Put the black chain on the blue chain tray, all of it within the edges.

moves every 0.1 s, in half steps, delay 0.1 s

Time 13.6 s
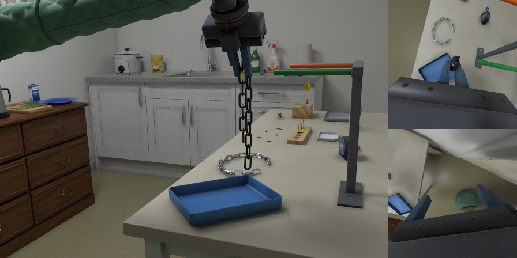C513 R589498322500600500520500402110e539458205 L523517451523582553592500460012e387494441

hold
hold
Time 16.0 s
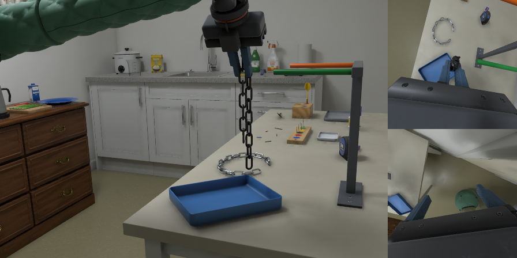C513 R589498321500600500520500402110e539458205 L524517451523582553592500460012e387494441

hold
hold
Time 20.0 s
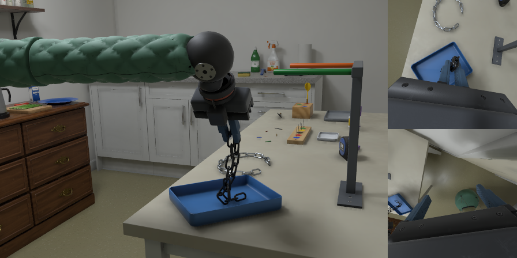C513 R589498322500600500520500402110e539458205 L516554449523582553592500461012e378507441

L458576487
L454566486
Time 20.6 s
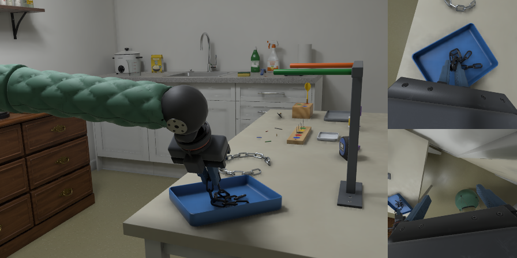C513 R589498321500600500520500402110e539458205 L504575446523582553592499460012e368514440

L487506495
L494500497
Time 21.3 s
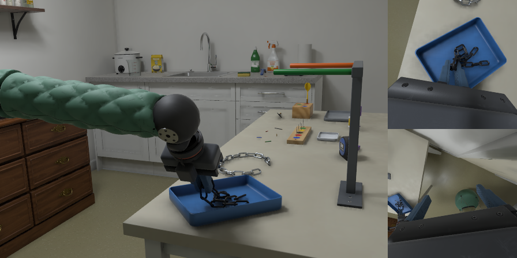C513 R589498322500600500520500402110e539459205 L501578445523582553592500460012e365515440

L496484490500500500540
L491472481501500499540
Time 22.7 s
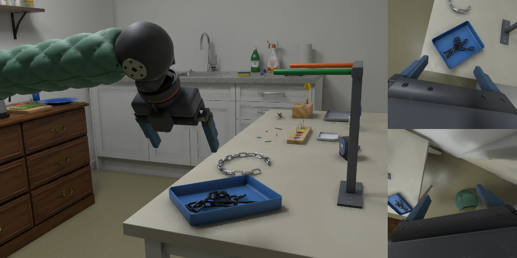C513 R589498322500600500520500402110e539459205 L493548424524582553592499460110e362515439

hold
hold
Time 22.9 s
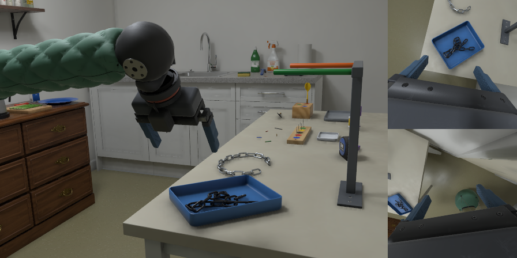C513 R589498322500600500520500402110e539459205 L493548424523582553592499460110e362515439

hold
hold
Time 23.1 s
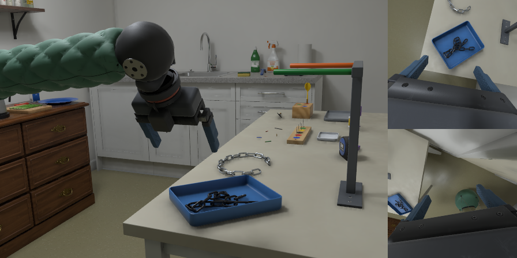C513 R589498322500600500520500402110e539459205 L493548424524582553592499460110e362515439

hold
hold
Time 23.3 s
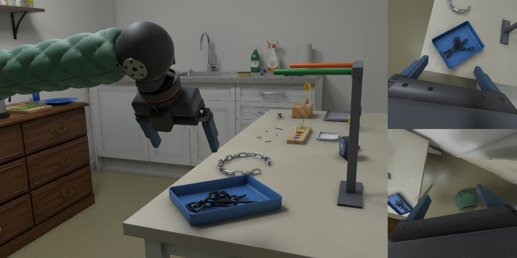C513 R589498322500600500520500402110e539459205 L493548424524582553592499460110e362515439

hold
hold
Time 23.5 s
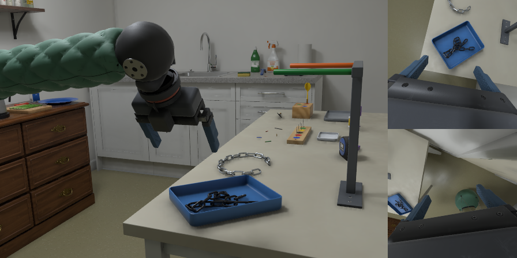C513 R589498322500600500520500402110e539459205 L493548424524582553592499460110e362515439

done
